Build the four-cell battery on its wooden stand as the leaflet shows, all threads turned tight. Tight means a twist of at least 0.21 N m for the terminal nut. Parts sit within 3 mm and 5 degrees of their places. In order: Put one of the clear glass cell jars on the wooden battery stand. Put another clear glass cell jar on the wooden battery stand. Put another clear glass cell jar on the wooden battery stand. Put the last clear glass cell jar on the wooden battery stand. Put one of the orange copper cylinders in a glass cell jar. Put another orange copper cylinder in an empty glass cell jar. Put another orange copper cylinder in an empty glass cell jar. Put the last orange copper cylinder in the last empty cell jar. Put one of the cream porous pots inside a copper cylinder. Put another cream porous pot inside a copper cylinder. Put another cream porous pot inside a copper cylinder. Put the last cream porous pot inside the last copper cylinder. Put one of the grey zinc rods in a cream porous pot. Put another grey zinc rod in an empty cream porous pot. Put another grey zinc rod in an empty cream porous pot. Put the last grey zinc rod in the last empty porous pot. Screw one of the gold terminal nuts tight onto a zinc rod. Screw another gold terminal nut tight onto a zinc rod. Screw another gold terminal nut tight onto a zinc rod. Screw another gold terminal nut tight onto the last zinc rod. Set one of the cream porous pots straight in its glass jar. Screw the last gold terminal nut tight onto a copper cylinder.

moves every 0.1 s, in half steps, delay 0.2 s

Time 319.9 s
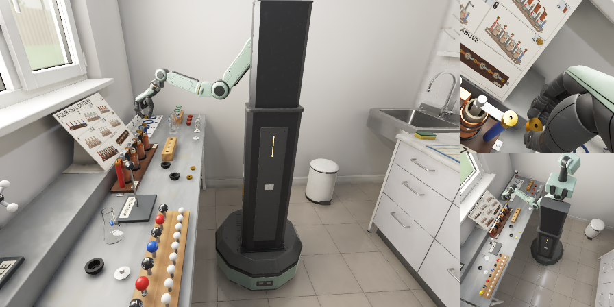C526 R376607599500600501400500494018t520537648i531574649m508575650r487552568e489566591

hold
hold
B498500500
B490500500
B479500500
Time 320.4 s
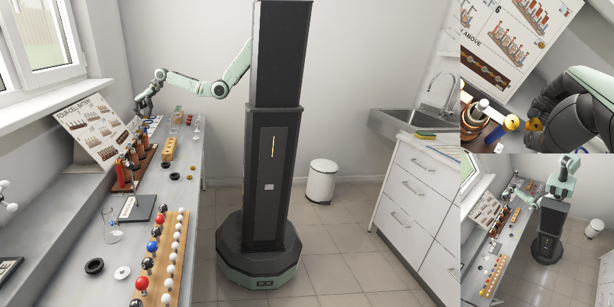C526 R376607599500600501400500494018t520537648i531574649m508575650r487552568e489566591

B469500499
B460500499
B453500500
B447500500
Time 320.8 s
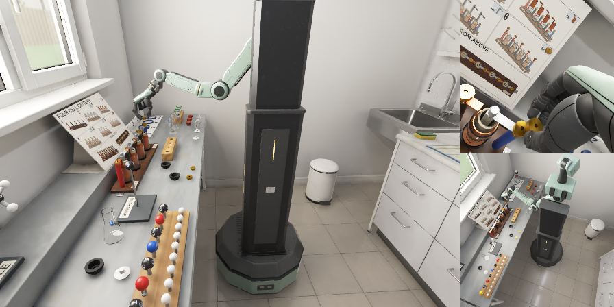C526 R376607589500600500400500494018t520537648i531574649m508575650r487552568e490566578

B444500500
B443500500
B443500500
B446500500
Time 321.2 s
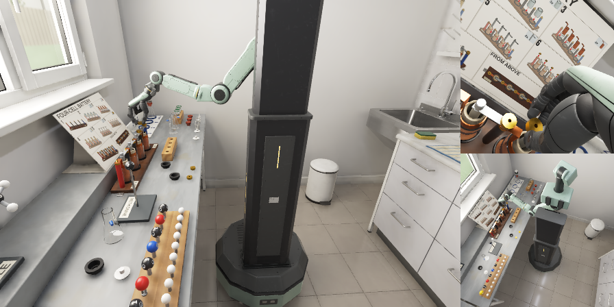C526 R378607565500600501400500494018t520537648i531574649m508575650r487552568e491566554

B451500500
B458500500
B467500500
B477500500
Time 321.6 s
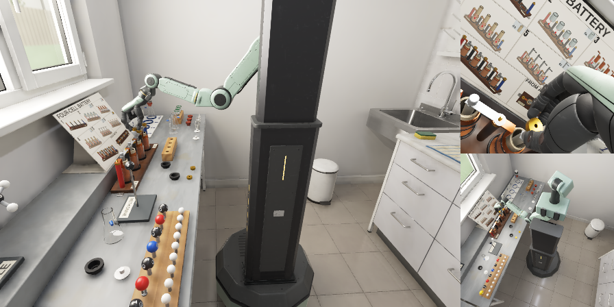C526 R379607541500600501400500494018t520537648i531574649m508575650r487552568e493566532

B487500500
hold
hold
R500500503499498499500
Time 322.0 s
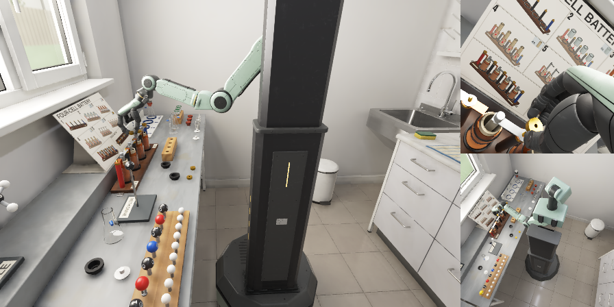C526 R380607533500600501400500494018t520537648i531574649m508575650r487552568e493566525

hold
R500498497500500500500
hold
hold
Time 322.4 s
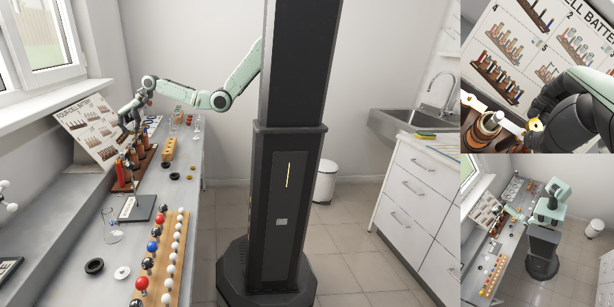C526 R380607533500600501400500493018t520537648i531574649m508575650r487552568e493566526

hold
R500504503
R501508504
R501510504t501518494
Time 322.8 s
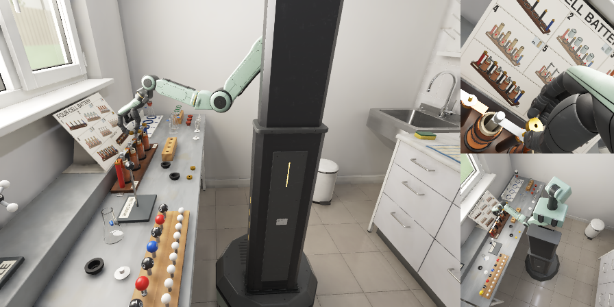C526 R380607533500600501400500494018t520537648i531574649m508575650r487552568e493566526

R501510504
R501506504
hold
hold
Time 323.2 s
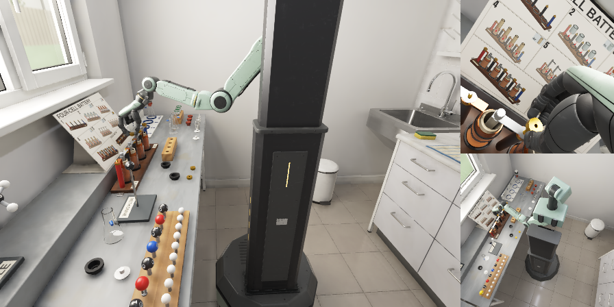C526 R380609534500600501400500494018t519537648i531574649m508575650r487552568e493566526

hold
hold
hold
R499498499
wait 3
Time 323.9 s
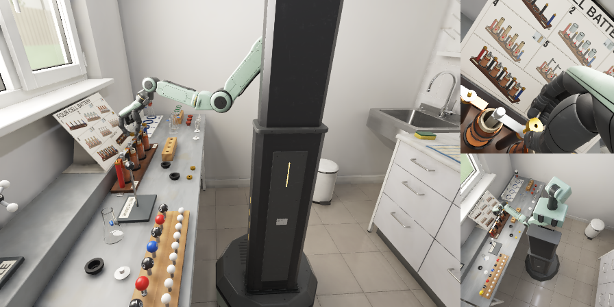C526 R380609534500600501400500494018t519537648i531574649m508575650r487552568e493566526

R501506499
R501512499
R501514499
R500514500
R500514500
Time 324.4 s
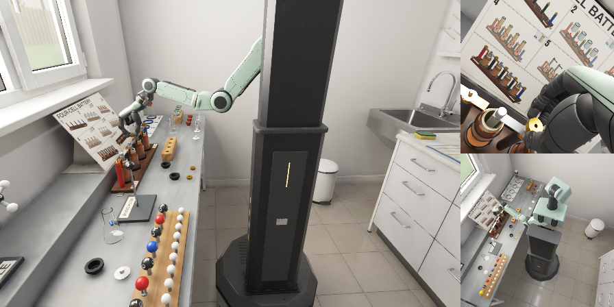C526 R380611534500600501400500494018t519537648i531574649m508575650r487552568e493566526

R500512500
R500510500
R503510500
R503506500
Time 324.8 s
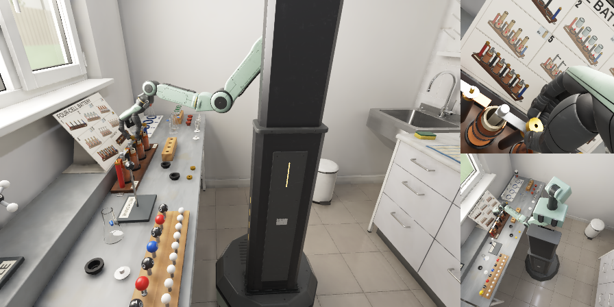C526 R379614534500600501400500494018t519537648i531574649m508575649r487552568e494566526

hold
hold
Rt501514496i499493498m500492497
R503502500t500505499i500498499m500497499
Rt500499500i500501500m500501500
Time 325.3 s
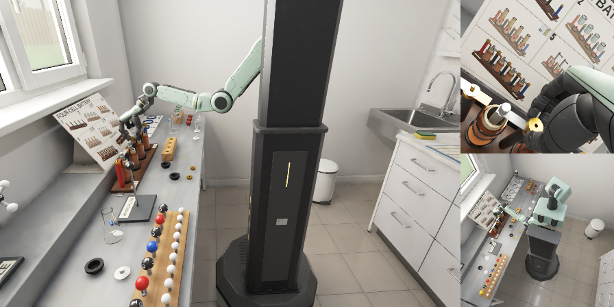C526 R379615534500600501400500494019t519537648i531575649m508576650r487552568e494566526

hold
Rt500499500
Rt500499500i500501500m500500499
R500500506t500497500i500502500m500502500
R499500530499500499500i500502500m500502500
R493500549
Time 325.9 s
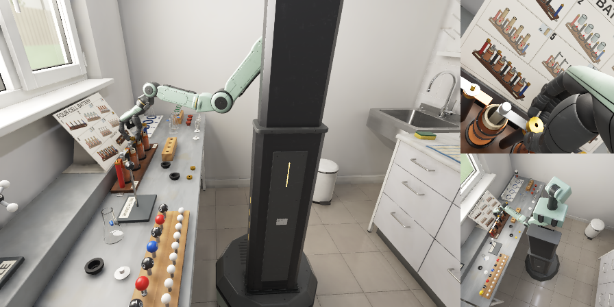C526 R380615534500600501400500494023t519535648i531577650m508578649r487552568e494566526

R479500530i499499499
R470500490499498501500r500499501
R477498460i500501500r500498506
R494498446
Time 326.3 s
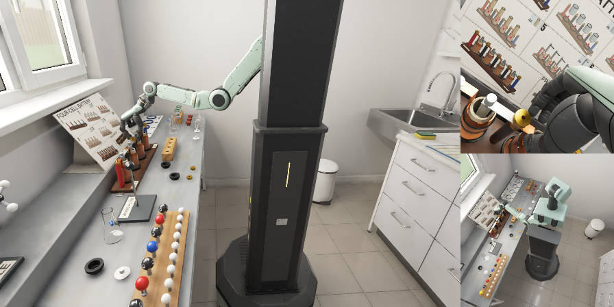C526 R377616540501600499400501493027t519533648i531579649m508580650r487552568e489562529

R506498441t506502500r500499506
R516498445t512508500r500499504
R530498465t511512499r500499502
R545502494t503504499r500499502
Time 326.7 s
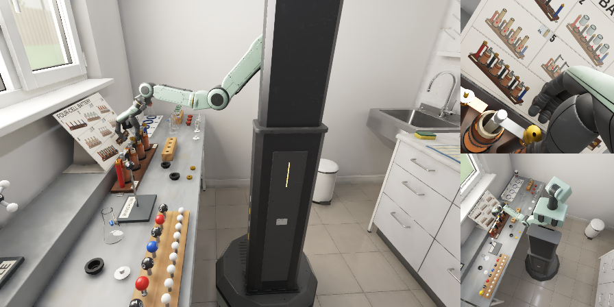C526 R376616530500600499400500492035t516526649i531579649m508580650r487550575e491565524

R540502523t499500500r500500502
R523498542r500500503
R507500558t498499501
R497502568m498488497
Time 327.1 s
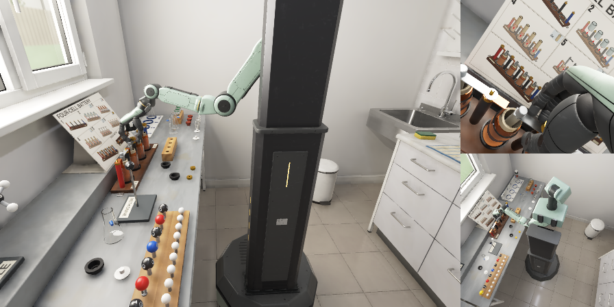C526 R383615529499600499400499492031t521533648i531580649m509587651r487549578e498569524

R486504557m498484496
R474504540501504499500i497491499m499489497
R466500508i497490499m500499500
R462496476i499497500m501503501
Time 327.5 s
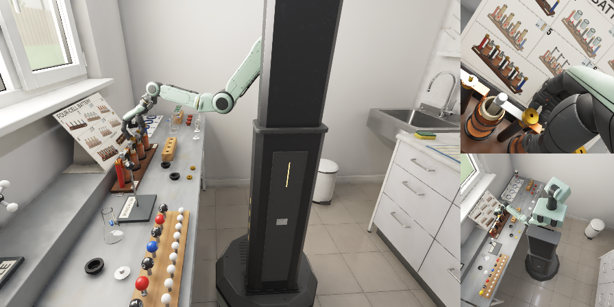C526 R381616540500600499400500492030t520532649i532584650m508578649r487549579e493565529

R475498455i500501500m501504501
R492500446i501502500
R507500442
R517500443t512509499
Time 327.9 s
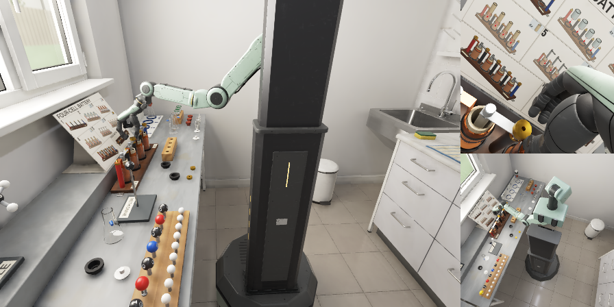C526 R375616536501600500400501494033t511527649i530579650m508580650r487549579e489563527

R530500465500500500500t510513498
R545502494t502504499
R540500526t499499500
R524498547t498498501
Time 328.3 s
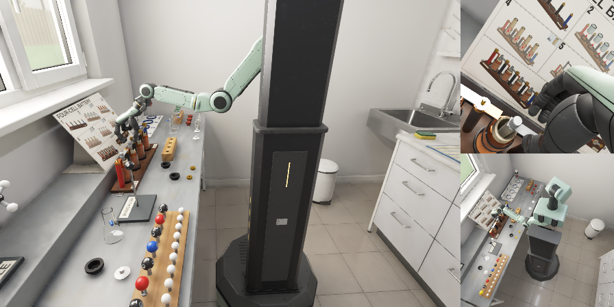C526 R380616526500600500400500493027t522534648i531580650m508580650r487549579e496568523

R507500558
R496504566m497488497
R486506557m497483496
R474504540i497491499m499489497
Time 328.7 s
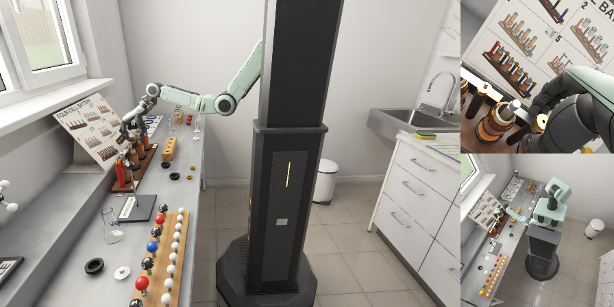C526 R383615534500600499400500492036t520532649i532585651m509591652r487549579e496568527

R466500508i498490499m500499500
R462498479i499497500m501503501
R475500455i500501500
R492500446m500502501
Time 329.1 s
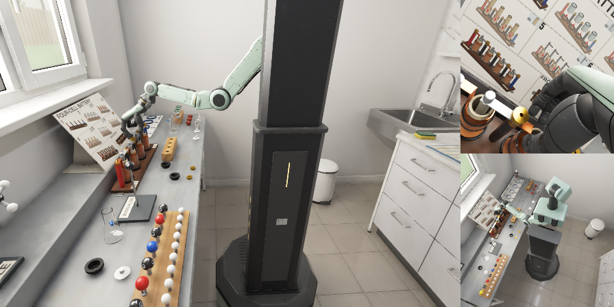C526 R377616540501600499400501493027t520532649i530579650m508577649r487549579e489562529

R507500442
R517498443t511509499m500501500
R530498465t509513499
R545502494t502504499
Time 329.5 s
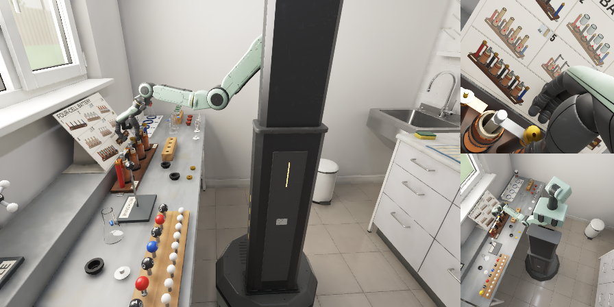C526 R376616530501600500400501493035t517526650i530580650m508580650r487549579e491565524

R541502527t499500500
R522500548t498498500
R505500559
R496504566m497488497
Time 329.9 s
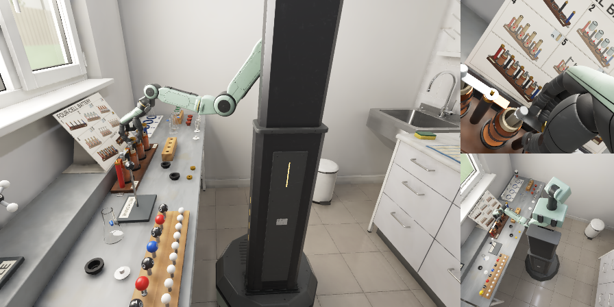C526 R384616529500600500400500492031t521533648i530580650m510587652r487549579e498569524

R484504555m498484496
R474502540i498491498m499490497
R466500508i498490498m500499500
R463498477i500497500m501503501
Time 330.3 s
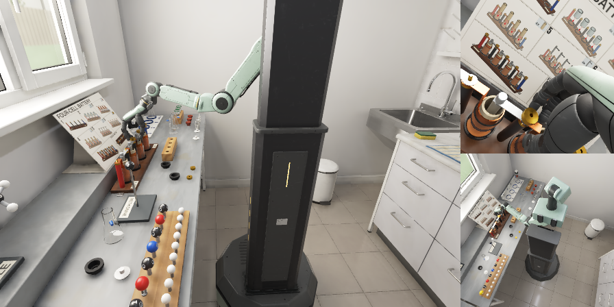C526 R381616540501600500400500493030t520532648i531584651m508578649r487549579e493565529

R475500455i500500501
R492500446i500502500
R507498442i500501500
R517500443t512509500
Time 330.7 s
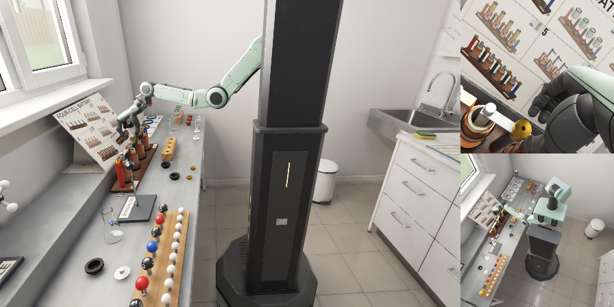C526 R375616536501600500400501493033t511527648i531579650m508580650r487549579e489562527

R530500465t510513499
R545502494t502504500
R540500526t499500500
R523498545t498498500
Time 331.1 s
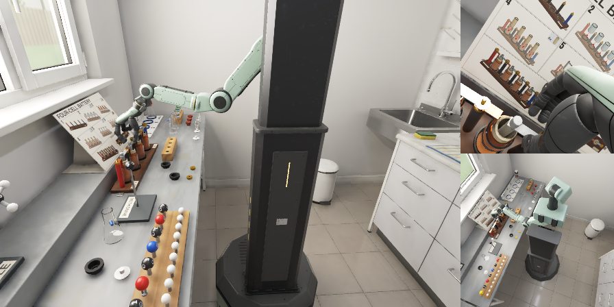C526 R380616527500600500400500493027t522534648i531580650m509580650r487549579e496568523

R507500558m499497499
R497504568t499499500m497489497
R486504557m497484496
R474502540i498491498m499490497
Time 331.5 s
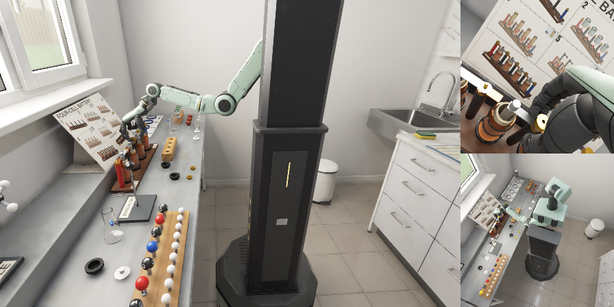C526 R383615534500600499400500492036t520532648i532585651m509590652r487549579e496568527

R466500508i498490498m500499500
R463498477i500497499m501503501
R475500455i500501500
R492500446
